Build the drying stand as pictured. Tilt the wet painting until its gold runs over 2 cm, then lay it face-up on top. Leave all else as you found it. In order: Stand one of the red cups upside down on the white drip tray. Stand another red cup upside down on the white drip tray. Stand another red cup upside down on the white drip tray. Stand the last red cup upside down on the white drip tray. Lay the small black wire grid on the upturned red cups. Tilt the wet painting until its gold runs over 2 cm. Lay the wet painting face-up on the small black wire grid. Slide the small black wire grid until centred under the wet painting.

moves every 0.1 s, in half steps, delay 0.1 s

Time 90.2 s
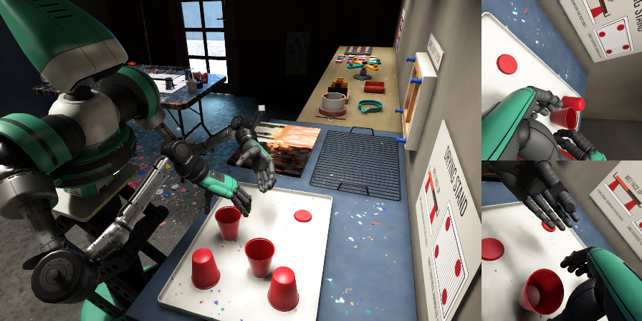C532 R481637412500600500600500507088t515495625i521598626m504599625r488599621l472599605e409621346 L501620427469500405422443525088t515505624i521402626m504402625r488401622l473405607e431650514

hold
hold
hold
R499506502
R499518502
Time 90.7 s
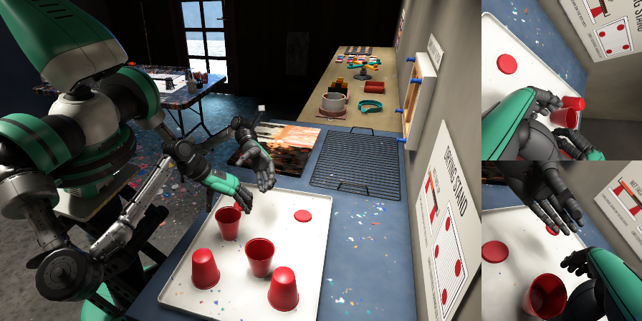C532 R482637413500600500600500510088t515495625i521598626m504599625r488599621l472599605e410621347 L501620427469500405422443525088t515505624i521402626m504402625r488401622l473405607e431650514

R496536502503500500500
R496548502t500502500i500498500m500497501r500496500l500498501
R497540500t500508500i500493500m500491501r500491500l501493503
R500526500t500511500i500489500m500488500r500487500l501490504
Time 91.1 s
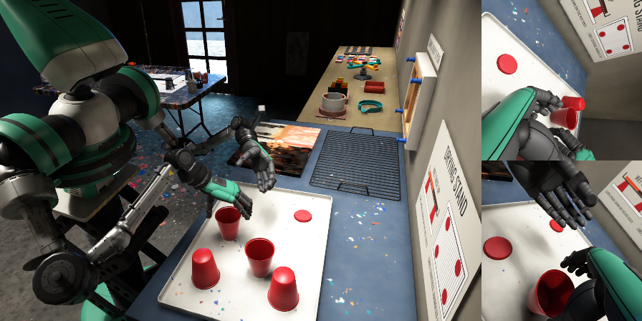C532 R481644414500600501600500510087t515495625i521597626m504598625r488598621l472598606e407624347 L501620427469500405422443525088t515505624i521402626m504402625r488401622l473405607e431650514

R500512500t500510500i500490500m500489500r500488500l500489503
Rt500509500i500491500m500495500r500494500l500495501
Rt500503500i500497500m500495500r500497500l500497500
R500496500t499500500i500501500m500499500r500497500l500497499
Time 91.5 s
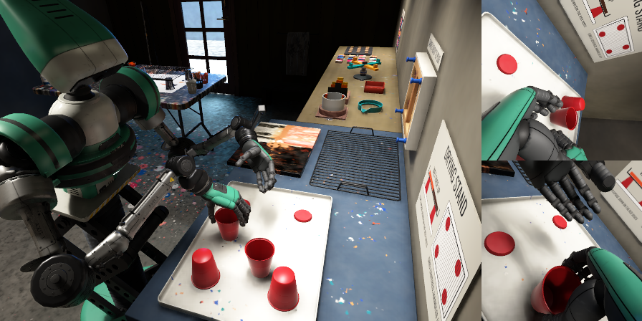C532 R481647413500600501600500510064t515507625i521586626m504586626r488584621l472586610e405625347 L501620427469500405422443525088t515505624i521402626m504402625r488401622l473405607e431650514

R500488500t500504500i500499500m500498499
R500476500502502501500t500506500i500498500l500499500
R501458498506504502500t501507500i500497500
R500440497515508504500t500506500i500496500m500497500r500499500l500499500 Lt500498500i500502500m500502500r500502500l499504502
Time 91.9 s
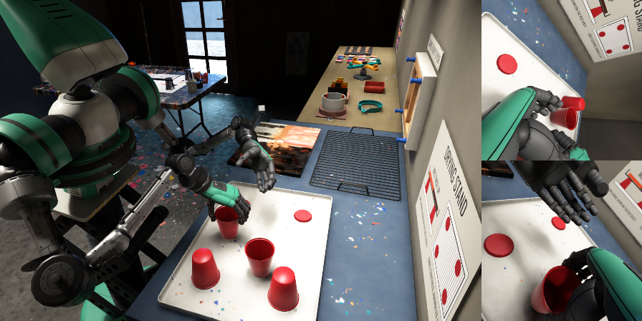C532 R481645413500600501600500509063t515507625i521586626m504585625r488581621l473583609e406625347 L501620427469500405422443525088t515505624i521402626m504402625r488401622l473405607e431650514

R501426496524512505500m500496500r500498500 Lt500492500i500507500m500508500r500507500
R501418496529514505500t500506500 Lt500499500i499500500m501500500r500505500l500499500
R501422496532516507500l500499500 Lt500494501i500502500m500501500r500505500l500499500
R499434494534516508500e502492497 Lt500497500i500503500m500504500l500501500
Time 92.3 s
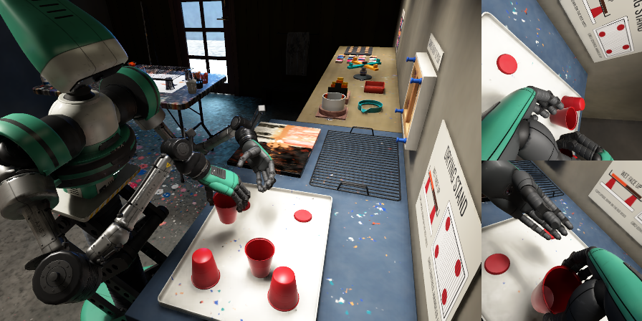C532 R482630413498598517600502501062t515508625i521585626m504585625r488580621l473582609e408622347 L501620427469500405422443525079t515500625i521406626m504407626r488407622l472408608e431650514

R500454493535516507500e492500494 Lt500497500i500503500m500505500r500504500l500502501
R502472494534516506500 Li500503500m500505500
R503490492532516507500 Lt500498500i500503500
R506498492532518507500
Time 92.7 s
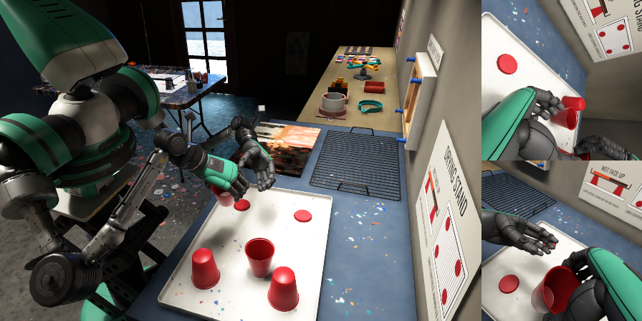C532 R482619413496591542599509491062t515508625i521585626m504585625r488579621l473581609e407622346 L501620427469500405422443525073t515497625i521408626m504410626r488411622l472409609e431650514

R509502489535518507500 Lt500499500i500499500
R511502489535516507500 Lt500495500i500501500m500502500
R513504487534516506500 Lt500502500i500498500m500500499
R514504488532518507500 Lt500498500i500501500m500501500
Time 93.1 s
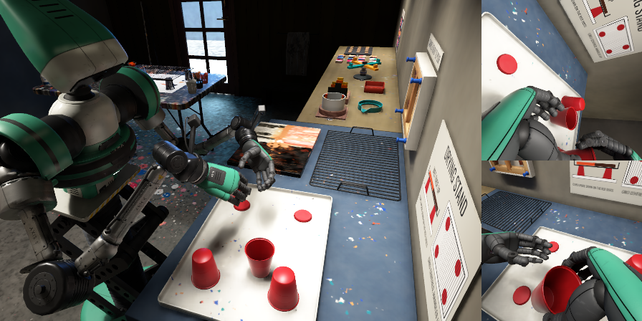C532 R484619412498577564597518482062t515508625i521585626m504585625r488579621l473581609e402628346 L501620427469500405422443525069t515495625i521410626m504412626r488411622l472409609e431650514

R515504487532518507500 Lt500501500m500499500
R514502488534516506500 Li500499500m500501500
R513504487534516506500 Lt500495500i500502500m500502500
R513504487535516507500 Li500502500
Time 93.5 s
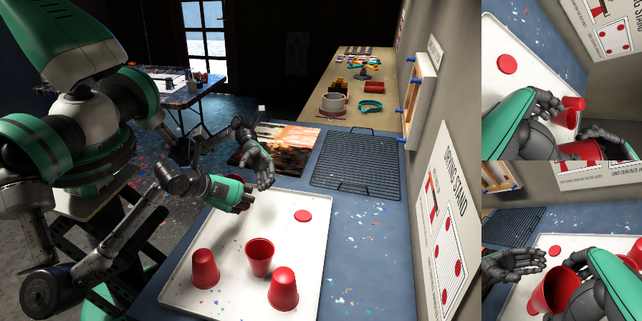C532 R487619409504559581593528475062t515508625i521585626m504585625r488579621l473581609e397633348 L501620427469500405422443525068t515494625i521410626m504412625r488411622l472409609e431650514

R514504488534518508500 L500498500m500501500
R513504490532518507500 L500496500500498500500t500504499m500498500
R513504490534516506500 L499494502
R513504490534516506500 L499494502498498499500
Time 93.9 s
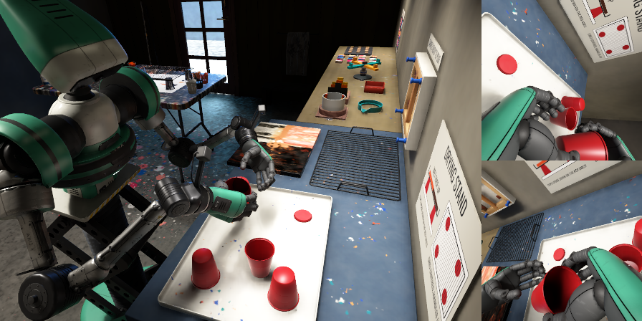C532 R490619407513537592588539472062t515508625i521585626m504585625r488579621l473581609e392639351 L501620427470500405422443524063t515491625i521412626m504413625r488411622l472409609e431650514

R513506490532518507500
R512504491532518507500 L500498500
R508504493532516507500 L502498501
R505504496529512505500 L503498500
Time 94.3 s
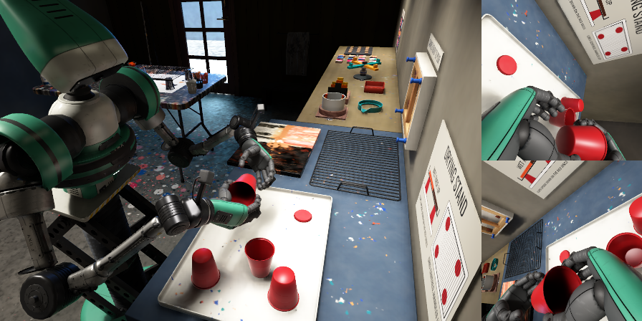C532 R493619405523514596582550473062t515508625i521585626m504585625r488579621l473581609e387644356 L501619427471500404421444524068t515495624i521412626m504412625r488411622l472409609e431651514

R502502497519508502500
R501500498509506502500 L502500501
hold
R500500500502500501500
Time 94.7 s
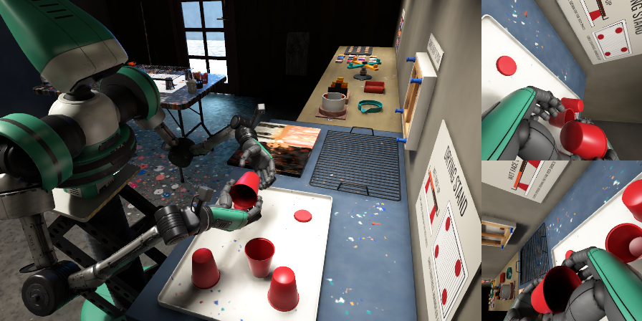C532 R494619404530500595579556475062t515508625i521585626m504585625r488579621l473581609e384647360 L502619427471500404421444524068t515495624i521412626m504412625r488411622l472409609e431650514

hold
hold
L496500492
L491500483
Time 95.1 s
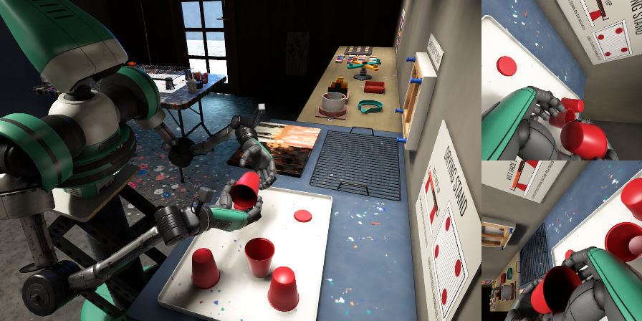C532 R495619404530500595578557476062t515508625i521585626m504585625r488579621l473581609e384647360 L502619427471500404421444524068t515495624i521412626m504412625r488411622l472409609e431650514

L486500466
L484502455t500496500m500503500r500502500l500503501
L485500461t500490500i500506499m500508500r500508500l500508501
L491498476t500487500i500510499m500512500r500511500l500511500
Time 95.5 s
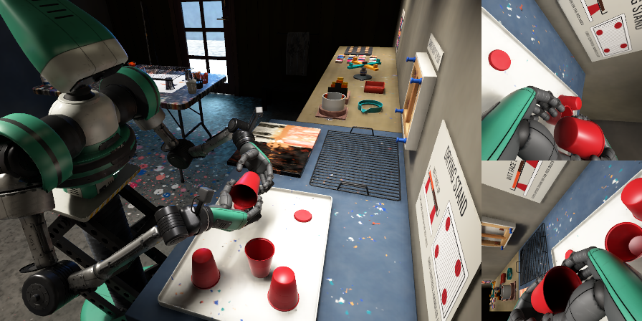C532 R495619404530500595578557476062t515508625i521585626m504585625r488579621l473581609e384647360 L499620421471500404421444524067t515494624i521412626m504412625r488412622l472410609e431651511

L497498490t500489500i500511500m500511500r500512500l500510499
Rt500505500i499497500m501497500 Lt500497500i500505500m500505500r500505500l500502499
R499502502t500501500i500499500m500499500 L500502500t501500500i500500501m500500499r500504500l500503500
R500504500t500499500i500501500m500501500r500501500l500501500 L498504499t501494500i500501500m500501500
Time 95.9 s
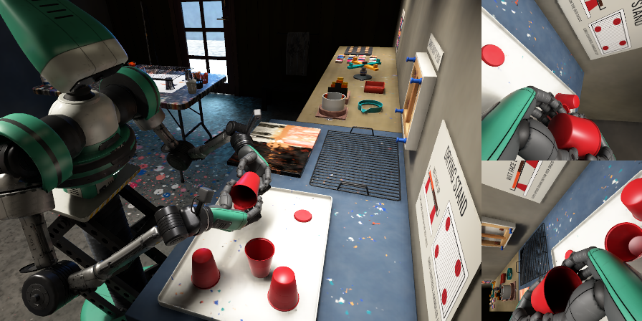C532 R495619404530500595578557476062t515508625i521585626m504585625r488579621l473581609e385647360 L498619417471500404421444524049t515486624i521421625m504422626r488424622l473422609e431651510

R500504500t500499500i500502500m500502500r500502500l500502500 L498506499t501492500i500502500m500501500
R500504497t500498500i500503500m500502500r500503500l500503500 L500506500t500492499i500504499m500503499r500501500l500502500
R497502488498498499500t500497500i500503500m500503500r500503500l500503500 L499502502501502498500i500505499m500505499r500502500l500502500
R493500472494498498500t500494500i500506500m500507500r500507500l500506500 L499500504505502496500t500493499
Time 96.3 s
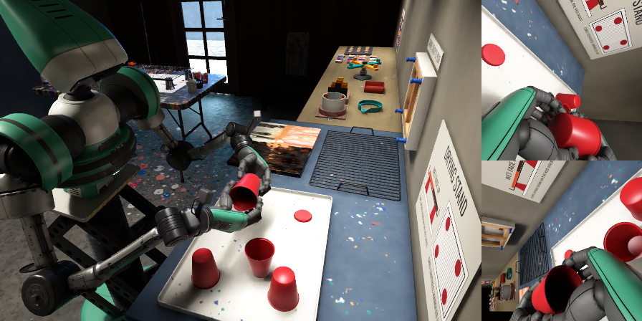C532 R494620404530500595578557476066t515506625i521587626m504587626r488581621l472583609e384647360 L498621417471500404421444524049t515485625i521421626m504421626r488426622l473424609e431651510

R493498460485494496500t500490500i500510500m500511500r500515500l500514496 L497498510513506490500
R494496452475488496500l500512496 L497494518519510485500m500503500
R501494456469484494500r500510500l500508497 L495492526523512480500
R508494466468484493500r500504500 L494494534527514478500
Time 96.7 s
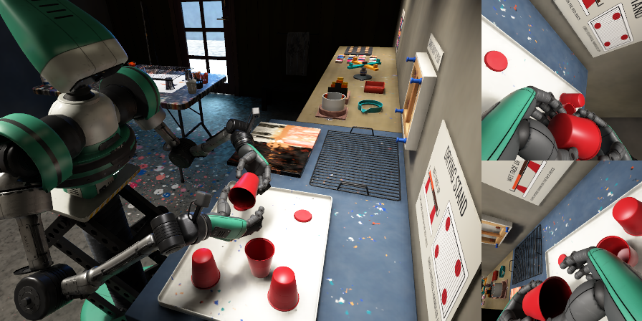C532 R493621396525509596581552474086t515497625i521597626m504597626r488595622l472596606e384644355 L497621419467510406418447523048t515485624i521421625m504422625r488428622l472426609e434649512

R513494477468484493500 L492496537527514478500
R513494483466484494500 L491494538527514478500
R515494484466484494500 L489494537527514478500
R515494484468484493500 L489494537525514477500
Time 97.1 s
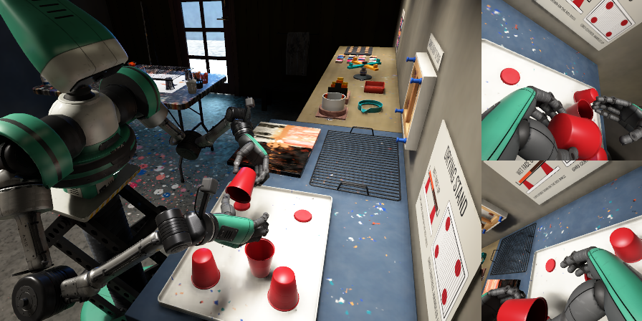C532 R495620390514532594587542473088t515495625i521598626m504598626r488599622l472599605e391637349 L496621427462534414413457522048t515485624i521421625m504422626r488428622l472426609e440644520

R515496484468484493500 L489494537525514477500
R514496485468486493500 L490494536526514479500
R514494485466484492500 L489494534526514479500
R514494485468484493500 L489496534527514478500
